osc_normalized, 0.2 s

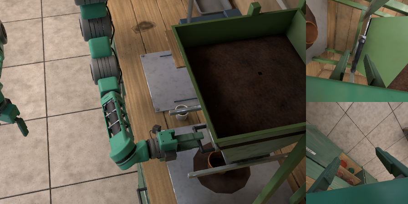R 400 46 123, 0 0 -100, 0 -100 0, 104. L 322 715 252, -48 88 0, 0 0 100, 40. Base. Camera 874 703 1177, -57 -15 -81, -28 96 1

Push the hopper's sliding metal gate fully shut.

[0.000, 0.000, 0.000, 0.000, 0.000, 0.000, -1.00, 0.119, -0.213, -0.001, 0.000, 0.000, 0.000, -0.54, 0.000, -0.001, -0.001]
